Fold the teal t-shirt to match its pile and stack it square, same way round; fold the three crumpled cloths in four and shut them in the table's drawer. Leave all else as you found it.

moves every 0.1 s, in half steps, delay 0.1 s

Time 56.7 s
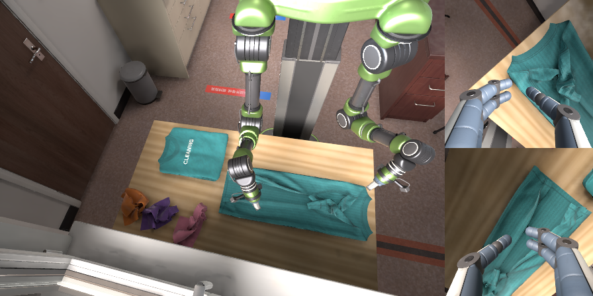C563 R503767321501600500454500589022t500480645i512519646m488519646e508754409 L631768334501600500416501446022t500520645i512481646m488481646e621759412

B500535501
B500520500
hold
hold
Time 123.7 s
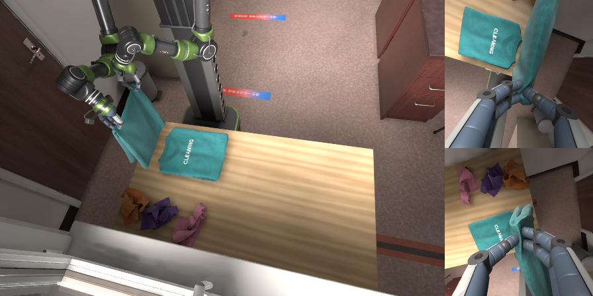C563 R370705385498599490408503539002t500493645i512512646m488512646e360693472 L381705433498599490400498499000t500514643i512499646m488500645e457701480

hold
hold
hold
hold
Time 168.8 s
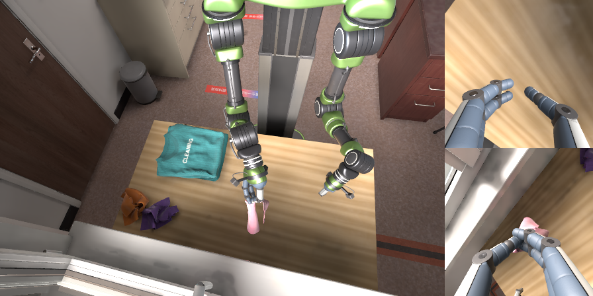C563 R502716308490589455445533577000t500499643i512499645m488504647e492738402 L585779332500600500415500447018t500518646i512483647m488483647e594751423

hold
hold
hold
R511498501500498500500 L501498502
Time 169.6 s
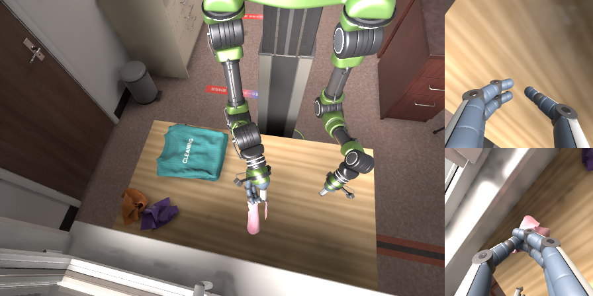C563 R506716307490589455443532576000t500499643i512499645m488504647e493738402 L585778332500600500415500447018t500518646i512483647m488483647e594751423

R576496495499492504500 L508500498
R576496495501490504500 L508498498
R576496495501490504500 L508498498
R574498495501490504500 L506498498
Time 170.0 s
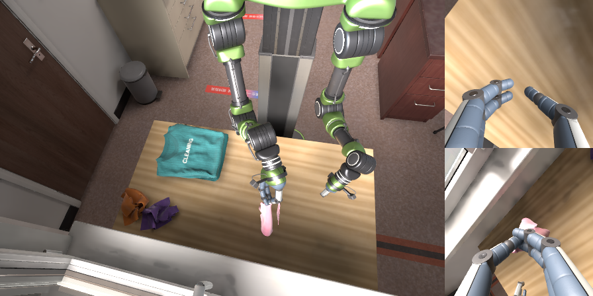C563 R518716306490588454439531573000t500499643i512499645m488504647e499736400 L586779331500600500416500446018t500518646i512483647m488483647e594751422

R575504497499490504500 L506498498
R571514500501492504500 L504498499
R564528504503492501500
R537544509504494501500
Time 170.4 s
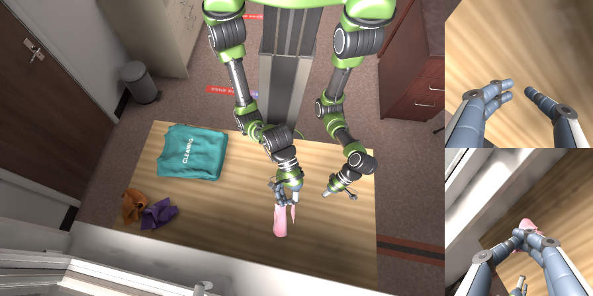C563 R530716305490588454435528570000t500499643i512499645m488504647e504734399 L588779330500600500416500446018t500518646i512483647m488483647e594751421

R509556514508496498500
R478560517510500497500
R459556517511502496500
R451554518510502497500
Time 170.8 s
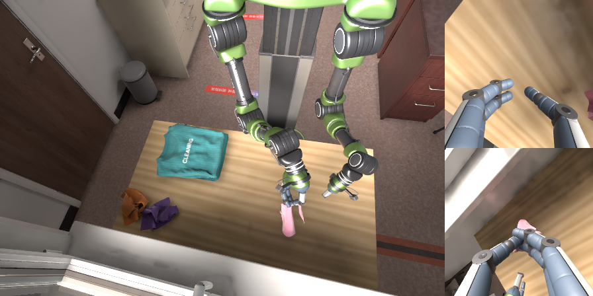C563 R535725306491590458433526570000t500499643i512499645m488504647e504736402 L588779330500600500416500446018t500518646i512483647m488483647e594751421

R447552517510502497500
R447554517510502497500 L496498501
R446552515510502497500 L494498502
R446552515510502497500 L490498501
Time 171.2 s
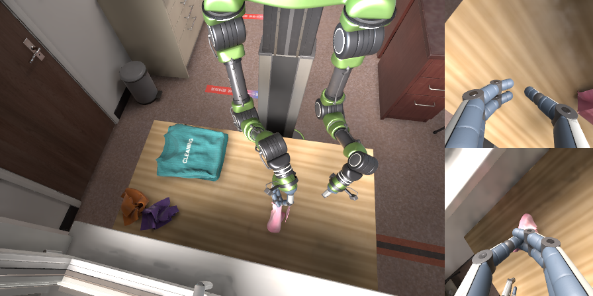C563 R526734309492593463434523572000t500499643i512499645m488504647e499740407 L588779330500600500416500446018t500518646i512483647m488483647e594751421

R446552515510504497500 L487498500
R447552517510504497500 L485498500
R447552517510504497500 L484498501
R446552515510502497500 L484500501
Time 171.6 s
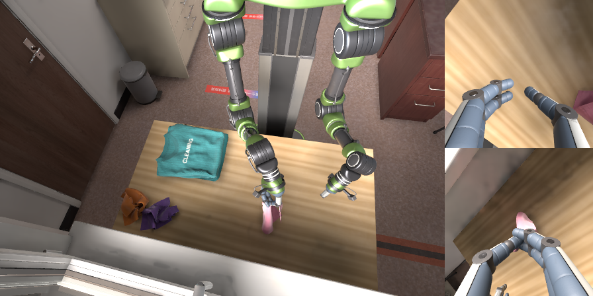C563 R518743311493595469436520574000t500499643i512499645m488504647e495743411 L586779330500600500416500446018t500518646i512483647m488483647e594751421

R446554515510502497500 L481500500
R446554515510502499500 L479500500
R447554517510502499500 L479498498
R446552515510502497500 L479498498
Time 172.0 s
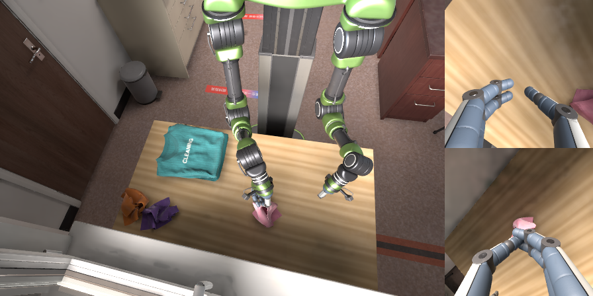C563 R509752314495596474437517576000t500499643i512499645m488504647e491745416 L583779330500600500416500446018t500518646i512483647m488483647e594751421

R448552515510502497500 L479500498
R445552513510502497500 L477502499
R447552513508502498500 L475502500
R448552515508500498500 L472502498
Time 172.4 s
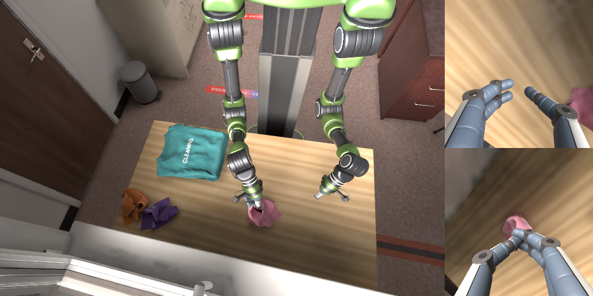C563 R500761316496598480438513578000t500499643i512499645m488504647e488746419 L579779329500600500416500446018t500518646i512483647m488483647e594751421

R446554515510500499500 L472502498
R445552513510500499500 L472504498
R445552513510500499500 L472504498
R447552511510500499500 L472504497
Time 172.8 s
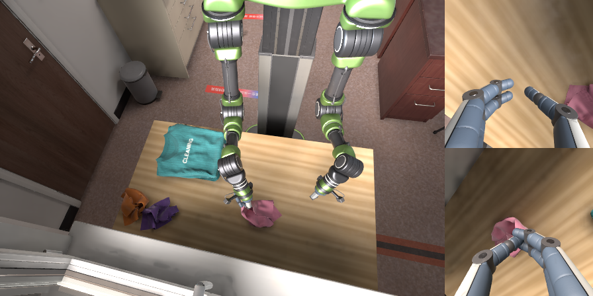C563 R491770318497599485439510578000t500499643i512499645m488504647e485747421 L575779329500600500416500446018t500518646i512483647m488483647e594751420

R447552513510500499500 L472504497
R447554513510500497500 L472504497
R447552513508500498500 L472504497
R455544510508500498500 L476504497
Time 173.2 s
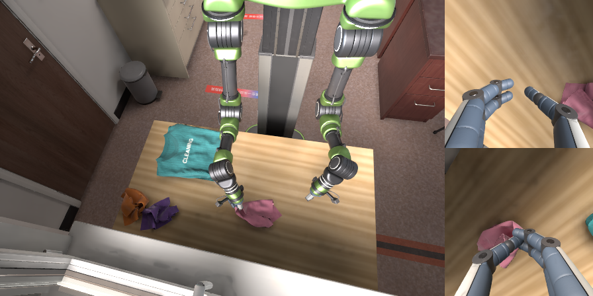C563 R482779320498600491439506579000t500499643i512499645m488504647e483747422 L570780328500600500416500446018t500518646i512483647m488483647e593751419

R465534509 L480502498
hold
R491508505
hold
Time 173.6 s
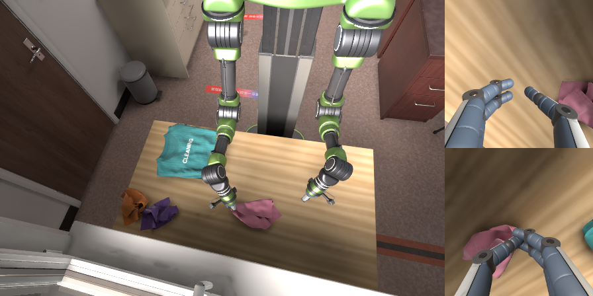C563 R476786321499600494439504579000t500499643i512499645m488504647e481747422 L566781327500600500416500446018t500518646i512483647m488483647e593751419

hold
hold
L487502498500506500500
L473506494500514500500
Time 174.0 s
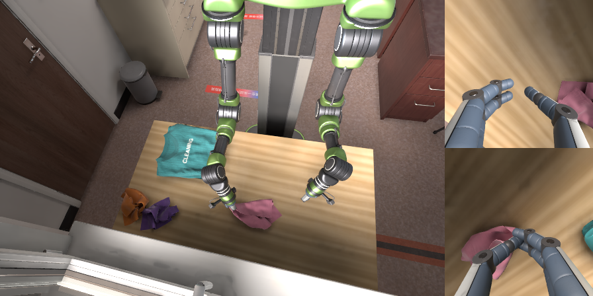C563 R476786322499600494439504579000t500499643i512499645m488504647e481747422 L566781327500600500416500446018t500518646i512483647m488483647e593751419

L451510486500526500500
L437514480500534500500
L428514477500538500500
L423516476501540502500
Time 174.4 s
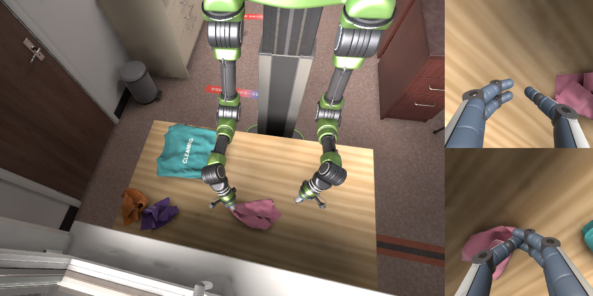C563 R476786322499600494439504579000t500499643i512499645m488504647e481747422 L559783325501600500409501459018t500518646i512483647m488483647e592750414

L421516477501542502500
L423516476499542503500
L425516476498542501500
L428516477499542503500
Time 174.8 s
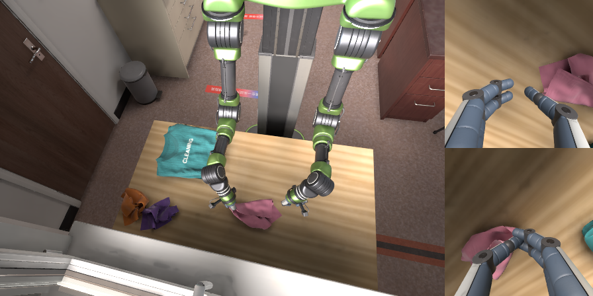C563 R476786321499600494439504579000t500499643i512499645m488504647e481747422 L546786320500600500402500482018t500518646i512483647m488483647e588749405

L426518480501540502500
L424524480501540502500
L421530483500540500500
L424536485500538500500
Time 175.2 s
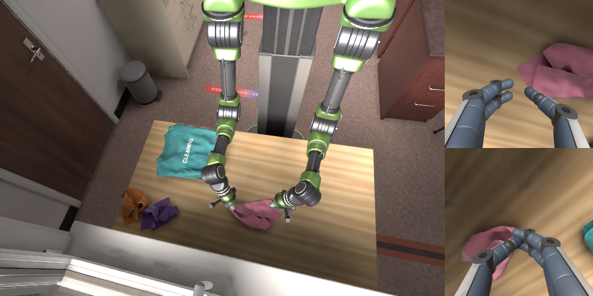C563 R476786321499600494439504579000t500499643i512499645m488504647e481747422 L533790316500600500400500505018t500518646i512483647m488483647e583746396

L433534488498534501500
L447528492499526503500
L469518495499516503500
hold
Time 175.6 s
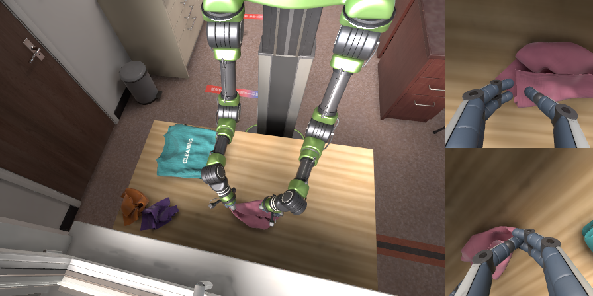C563 R475786321499600494439504579000t500499643i512499645m488504647e481747422 L522795314500600500403500524018t500518646i512483647m488483647e577742389

L498502501500502500500
L501498502
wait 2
L496508501500494500500
L492518501500486500500
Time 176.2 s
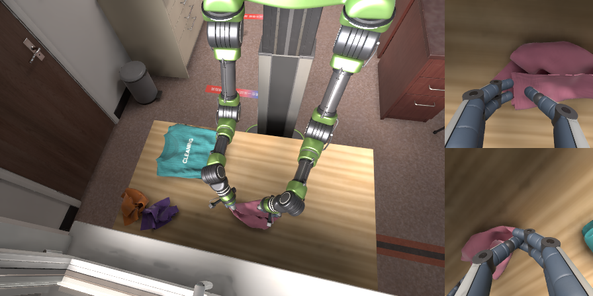C563 R476786322499600494439504579000t500499643i512499645m488504647e481747422 L521796314500600500403500526018t500518646i512483647m488483647e576741387

L487528500500480500500
L487528500500478500500
L491518499498484501500
L496510501
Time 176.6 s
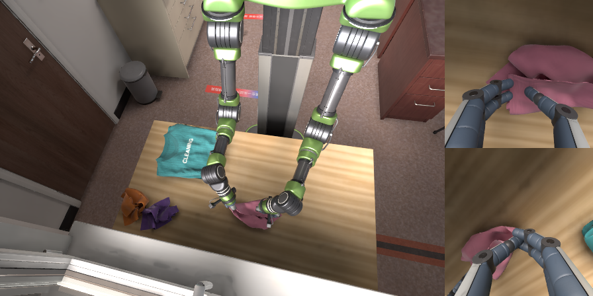C563 R476786322499600494439504579000t500499643i512499645m488504647e481747422 L519800314500600500401500517018t500518646i512483647m488483647e575742388

hold
hold
hold
hold
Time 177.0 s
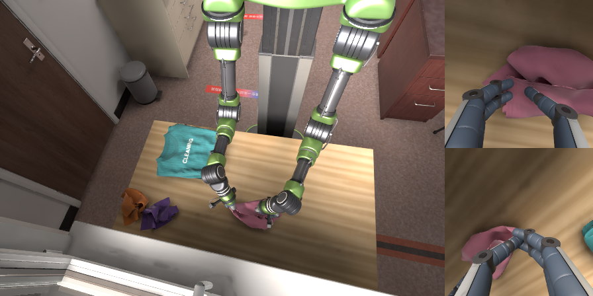C563 R476786322499600494439504579000t500499643i512499645m488504647e481747422 L519801314500600500401500513018t500518646i512483647m488483647e576742389

L501506502
L501514502499498498500
L501518502
hold
L500502500500500500500
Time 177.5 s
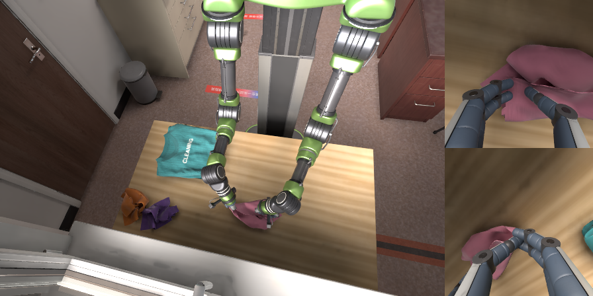C563 R476786322499600494439504579000t500499643i512499645m488504647e481747422 L519803314501600500401501512018t500518646i512483647m488483647e575742389

L501500502
L501500502
L501504502
L501504502
L501504502
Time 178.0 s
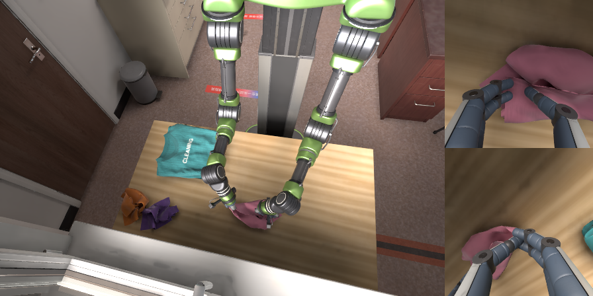C563 R476786322499600494439504579000t500499643i512499645m488504647e481747422 L519804314500600500401501512018t500518646i512483647m488483647e575742388

hold
L501502502
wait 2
Lt500496500i500505500m500505500
Lt500495500
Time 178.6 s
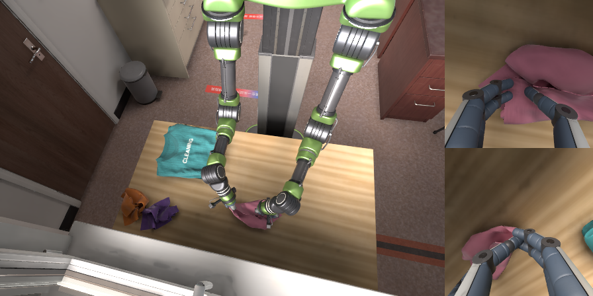C563 R476786322499600494439504579000t500499643i512499645m488504647e481747422 L518805314500600500401500512017t500517646i512483647m488483647e575742388

Lt500495500i500506500m500506500
L503504501t500495500i500506500m500506500
Lt500495500i500506500m500506500
Lt500495500i500506500m500506500
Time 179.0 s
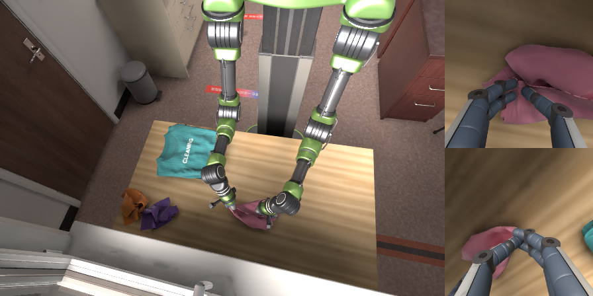C563 R476786322499600494439504579000t500499643i512499645m488504647e481747422 L518805313500600500401500512005t500512646i512490647m488490647e575742388

Lt500495500i500506500m500506500
Lt500494500i500506500m500506500
L501504504t500499499i500507499m500506499
Lt500492496i500507497m500507497
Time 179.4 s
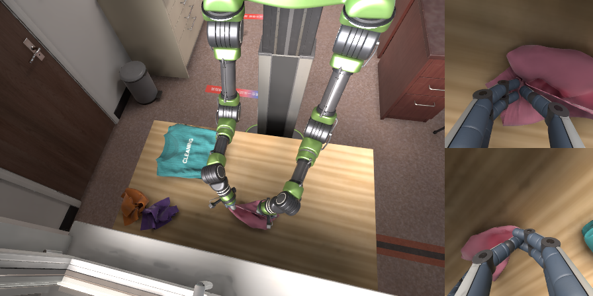C563 R476786322499600494439504579000t500499643i512499645m488504647e481747422 L518804313500600499401500512000t500510647i512493648m488494648e575742388

Lt500479489i500517492m500516492
L501504504t500469482i500524487m500523487
Lt500466479i500526485m500526485
Li500526485
hold
